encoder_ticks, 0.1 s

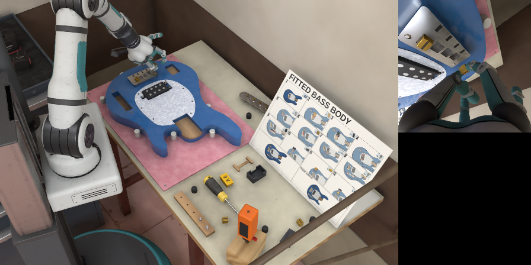R joints -61 31 110 -46 27 85, 412 474 90, 43 12 -89, 86 24 45, 106, tips 0 29 101, 15 -3 148, 69 95 129, -22 30 147, -15 -1 148. Torso joints 665. Base. Camera 107 -1004 1354, 21 64 -74, 94 -33 -2
1352,2405,3295,1529,2350,3011,106,0,29,101,15,-3,148,69,95,129,-22,30,147,-15,-1,148,665,0,0,2048

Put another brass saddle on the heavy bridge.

1369,2429,3266,1537,2346,2988,106,0,29,101,5,-1,143,68,95,130,-22,30,146,-7,0,144,665,0,0,2048
